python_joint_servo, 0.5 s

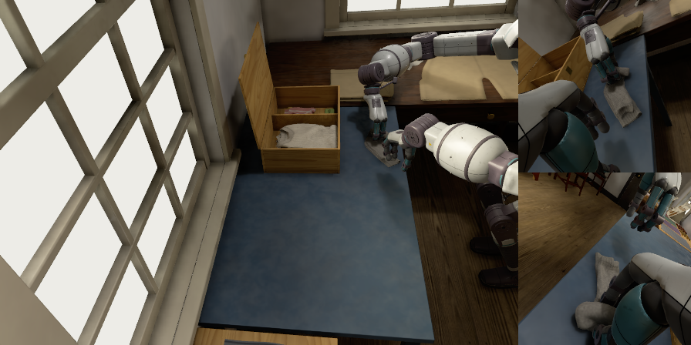R joints 96 44 -65 107 97 -69 -40, 656 -49 27, -1 4 -100, -9 100 4, 14, tips 22 41 152, 30 74 154, 6 76 154. L joints 145 71 -115 125 100 -45 -13, 606 215 109, 0 0 -100, -47 88 0, 50, tips 21 -23 153, 30 -94 154, 5 -93 154. Torso joints 314. Base. Camera 829 1408 1156, 18 -72 -67, -98 -14 -11
right.servo_j([1.683, 0.765, -1.135, 1.864, 1.695, -1.208, -0.705])
right.gripper.move(0.014)
right.move_thumb(0.022, 0.041, 0.152)
right.move_index(0.030, 0.074, 0.154)
right.move_middle(0.006, 0.076, 0.154)
left.servo_j([2.533, 1.235, -2.003, 2.181, 1.745, -0.792, -0.221])
left.gripper.move(0.050)
left.move_thumb(0.021, -0.023, 0.153)
left.move_index(0.030, -0.094, 0.154)
left.move_middle(0.005, -0.093, 0.154)
torso.move(0.314)
base.move(0.000, 0.000, 0.000)

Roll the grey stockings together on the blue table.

right.servo_j([1.675, 0.775, -1.128, 1.864, 1.705, -1.205, -0.719])
right.gripper.move(0.000)
right.move_thumb(0.022, 0.047, 0.151)
right.move_index(0.029, 0.066, 0.153)
right.move_middle(0.006, 0.069, 0.152)
left.move_thumb(0.021, -0.022, 0.153)
